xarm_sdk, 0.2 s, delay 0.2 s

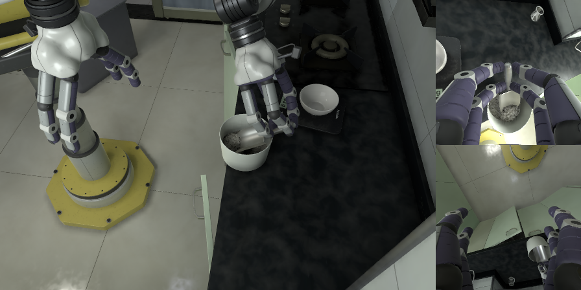R 549 158 253, 0 0 -100, -60 80 0, 202, tips 29 -117 235, 29 116 235, -29 116 235, -29 -116 235. L 728 582 139, 60 11 -79, 57 -76 32, 14, tips 30 19 233, 29 -21 234, -29 -17 234, -29 16 233. Camera 1184 183 833, -55 25 -80, 44 90 -1
right.set_servo_cartesian([549.2, 157.6, 252.9, -180.0, 0.0, -142.8])
right.set_gripper_position(850)
right.move_thumb(29.5, -116.6, 234.7)
right.move_index(29.5, 116.4, 234.7)
right.move_middle(-29.5, 116.4, 234.7)
right.move_ring(-29.5, -116.4, 234.7)
left.set_servo_cartesian([728.3, 582.1, 139.0, 157.8, -31.1, 48.7])
left.set_gripper_position(59)
left.move_thumb(29.7, 18.8, 233.2)
left.move_index(29.5, -20.7, 233.5)
left.move_middle(-29.5, -17.0, 233.8)
left.move_ring(-29.5, 15.9, 233.2)

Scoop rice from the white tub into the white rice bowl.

right.set_servo_cartesian([549.1, 157.4, 253.0, -180.0, 0.0, -142.8])
left.set_servo_cartesian([737.4, 601.1, 146.8, 156.7, -19.4, 50.5])
left.set_gripper_position(0)
left.move_thumb(29.6, -4.6, 222.3)
left.move_index(29.5, 15.1, 215.7)
left.move_middle(-29.5, 18.1, 215.7)
left.move_ring(-29.5, -15.9, 217.5)
